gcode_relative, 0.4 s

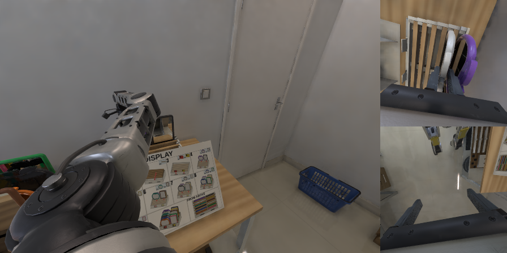R 323 -109 404, 0 0 -100, 0 100 0, 110. L 172 766 224, 0 0 -100, 18 98 0, 21. Base. Head 55 25. Camera 93 76 563, 52 74 -42, 82 -57 0

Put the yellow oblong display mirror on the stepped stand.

T2 G91 G1 X0.1 Y0.0 Z4.9 A0.1 B-0.1 C0.0 S21.0
